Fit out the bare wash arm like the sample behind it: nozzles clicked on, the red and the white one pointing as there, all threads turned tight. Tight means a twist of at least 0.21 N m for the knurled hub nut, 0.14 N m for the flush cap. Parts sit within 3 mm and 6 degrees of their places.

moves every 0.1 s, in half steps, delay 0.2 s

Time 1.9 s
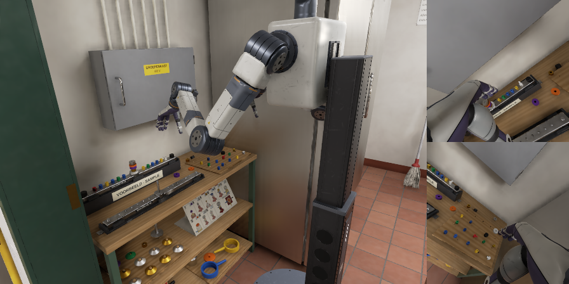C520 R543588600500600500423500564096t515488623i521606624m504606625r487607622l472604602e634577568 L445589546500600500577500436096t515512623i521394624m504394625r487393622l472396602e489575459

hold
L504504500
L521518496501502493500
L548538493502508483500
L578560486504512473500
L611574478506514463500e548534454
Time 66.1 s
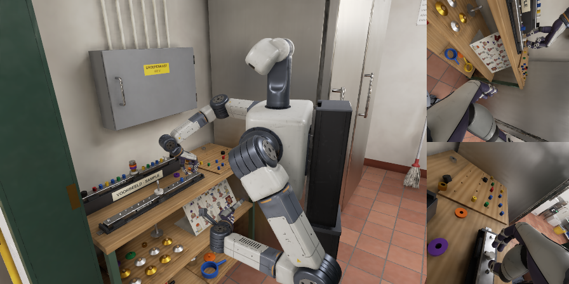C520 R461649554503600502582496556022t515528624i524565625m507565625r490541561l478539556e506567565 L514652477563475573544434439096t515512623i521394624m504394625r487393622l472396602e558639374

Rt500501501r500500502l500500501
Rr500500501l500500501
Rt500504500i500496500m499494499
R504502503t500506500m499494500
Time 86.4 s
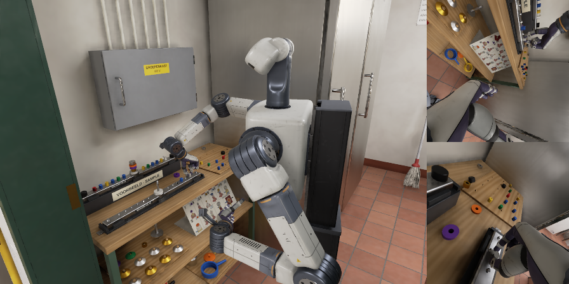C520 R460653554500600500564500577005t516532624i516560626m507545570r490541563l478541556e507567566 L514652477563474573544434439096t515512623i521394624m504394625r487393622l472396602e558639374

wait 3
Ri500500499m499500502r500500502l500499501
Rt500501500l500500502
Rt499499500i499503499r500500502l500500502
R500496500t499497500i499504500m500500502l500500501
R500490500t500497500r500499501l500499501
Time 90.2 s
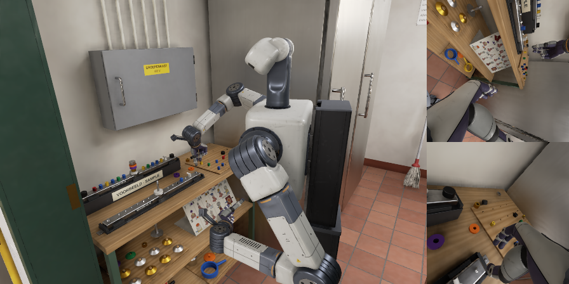C520 R472643571500600504514496599039t515520625i524574625m506574626r490540566l479539560e533557582 L514652477563474573544434439096t515512623i521394624m504394625r487393622l472396602e558639374

R531506542504462500500t500501500i500499500m500499500r500500501l500501500e591526527
R531506542504460500500t500505500i500498500m500498500r500500499l500500499e592526520
R531508542503460501500t500499500i500501500m500499500r500500501l500500501
R531510542503460501500t500501500m500501500
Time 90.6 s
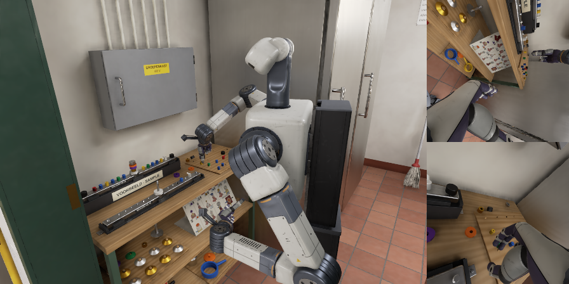C520 R479644581499600507482493598033t515523624i524570625m506570625r490540566l479539559e551562588 L514652477563474573544434439096t515512623i521394624m504394625r487393622l472396602e558639374

R531508542503460501500i500501500m500501500e599524504
R531512542503460501500
R532512544502462504500
R532514544502462504500
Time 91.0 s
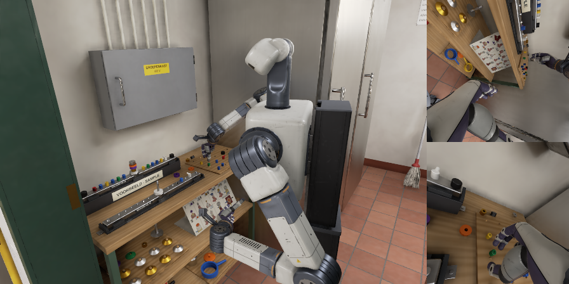C520 R485646589497600508458492590032t515523624i524571625m506571625r490540567l479539560e571566589 L514652477563474573544434439096t515512623i521394624m504394625r487393622l472396602e558639374

R532514544502460504500
R531514542502460504500
R532516544501460502500
R531518542503460501500
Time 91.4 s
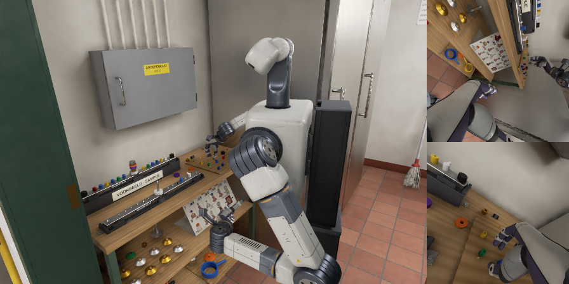C520 R491648598493599508434490575032t515524624i524571625m506571625r490540567l479539560e588569586 L514652477563474573544434439096t515512623i521394624m504394625r487393622l472396602e558639374

R526514536501466502500
R515508524501480502500
R506502511501492502500
hold
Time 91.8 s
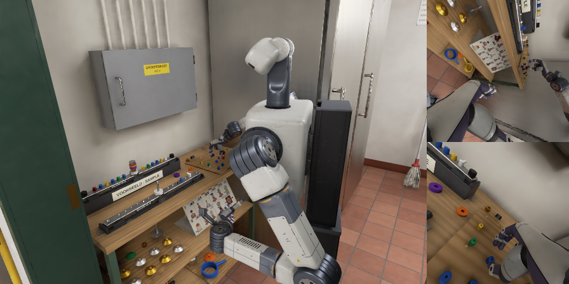C520 R497652606490599506418488556032t515524624i524571625m506571625r490540567l479539560e596570583 L514652477563475573544434439096t515512623i521394624m504394625r487393622l472396602e558639374

hold
hold
R499518498t500504500i500496500m500495500
R501532497
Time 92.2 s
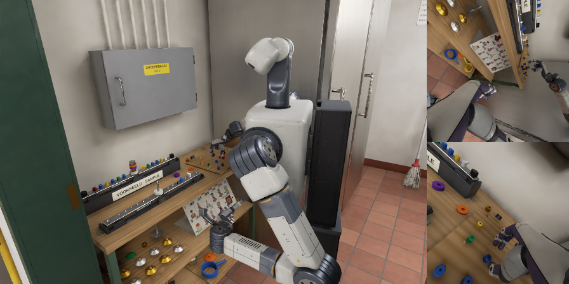C520 R497652607490599507417488554032t515524624i524571625m506571625r490540567l479539560e597570583 L514652477563474573544434439096t515512623i521394624m504394625r487393622l472396602e558639374

R501532497t500504500i500496500m500495500
R499522498t500503500i500496500m500495500
R500512500t500503500i500496500m500495500
Rt500503500i500496500m500495500
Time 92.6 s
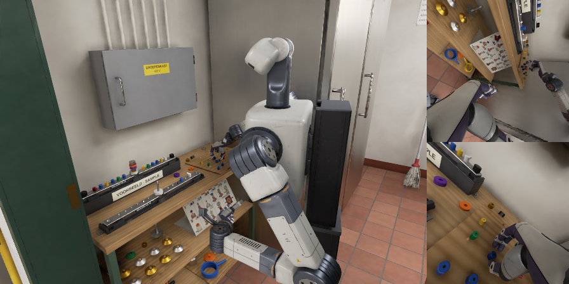C520 R497657606490599507417488554022t515528624i524566625m506564625r490540567l479539560e594570584 L514652477563474573544434439096t515512623i521394624m504394625r487393622l472396602e558639374

Rt500503500i500495500m500495500
R500500500t500504500i500495500m500495500
Rt500504500i500495500m500495500
Rt500504500i500495500m500494500
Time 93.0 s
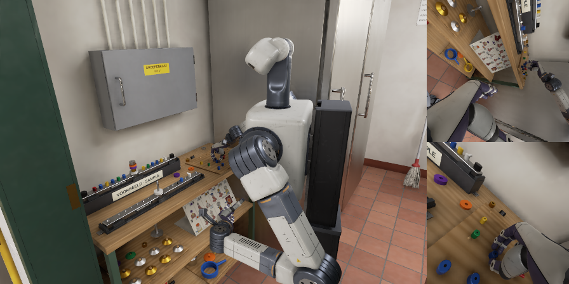C520 R497658606490599507417488554012t515532624i524560625m506558626r490540567l479539560e593570584 L514652477563474573544434439096t515512623i521394624m504394625r487393622l472396602e558639374

Rt500501500i500499500m500499499
Rt500506498i499498499m500497498r500500499l500500499
Rt501512496i499496498m499495497r500500497l501500497
Rt501515495i499494497m499493496
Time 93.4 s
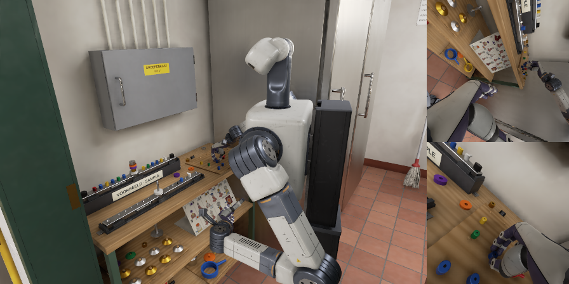C520 R497658606490599507417488554010t515532625i524558626m506557626r490540566l479539560e593570584 L514652477563474573544434439096t515512623i521394624m504394625r487393622l472396602e558639374

Rt501513496r500500497l501500497
Rt501511497m500494497r500500497l501500497
Rt500508498i499494499m500496499r500500497
R500494500r500500497l500500498
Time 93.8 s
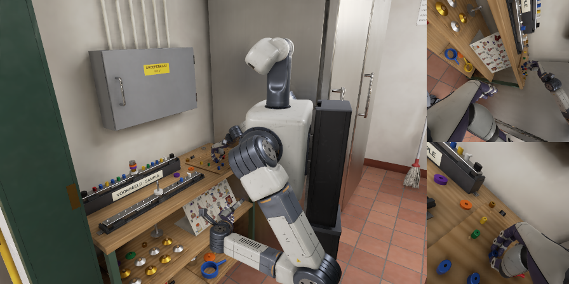C520 R497658606490599507417488554007t516534624i524558625m506555624r490540562l479539556e593570584 L514652477563474573544434439096t515512623i521394624m504394625r487393622l472396602e558639374

R500482500r500500497l500500498
R495472494t501510497l500500498
R487468484500498500500r500501497l500501498
R473470465
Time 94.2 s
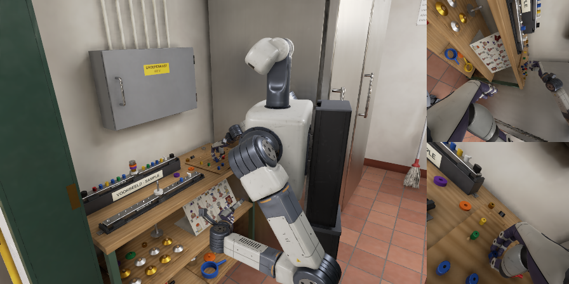C520 R497655606490599507417488554007t515534624i524557626m506555625r491540559l479539553e595570583 L514652477563474573544434439096t515512623i521394624m504394625r487393622l472396602e558639374

R453470441500496500500
R439474422500494500500r499501499l500501499
R431478412500494500500
R430482410500494500500
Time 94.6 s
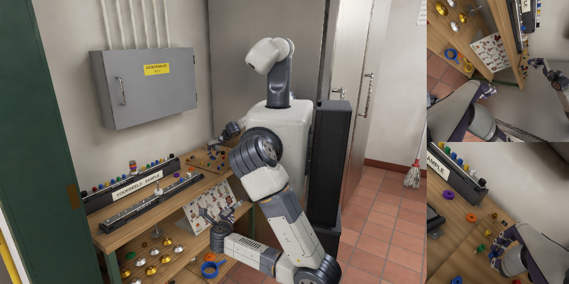C520 R489649595489599506415488552007t515534624i524557626m506555625r490541557l479541552e590569585 L514652477563474573544434439096t515512623i521394624m504394625r487393622l472396602e558639374

R429480408500494500500r500502499l500501499
R429482408500494500500
R430482410500494500500
R431482412500494500500
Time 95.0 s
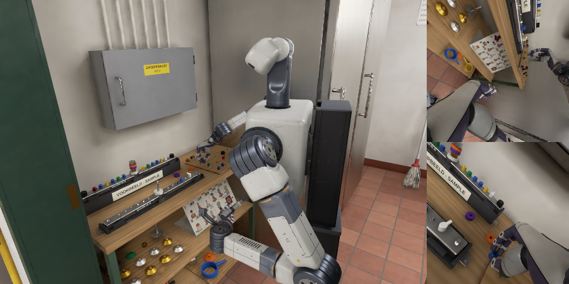C520 R474645576489599506413488548007t515534624i524557626m506555625r490543556l478542551e573568588 L514652477563474573544434439096t515512623i521394624m504394625r487393622l472396602e558639374

R430480410500494500500
R430480410500494500500
R430482410500494500500
R430482410500494500500
